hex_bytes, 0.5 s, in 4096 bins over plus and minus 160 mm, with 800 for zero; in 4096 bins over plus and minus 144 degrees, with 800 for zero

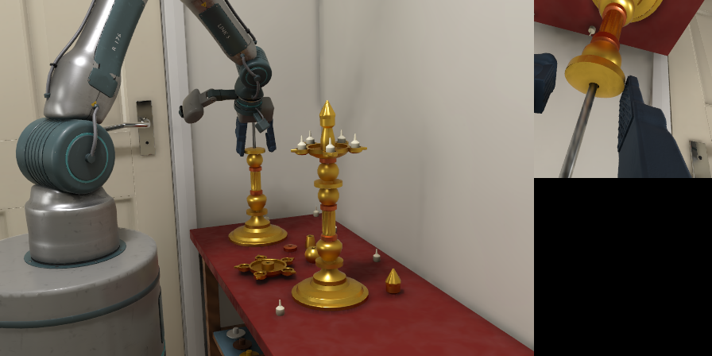R -70 280 1568, -15 85 51, -97 -1 -25, 63. Base. Camera 520, -1 22 97, 100 3 0

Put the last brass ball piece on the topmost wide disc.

9C27C55B780282C800709800800800
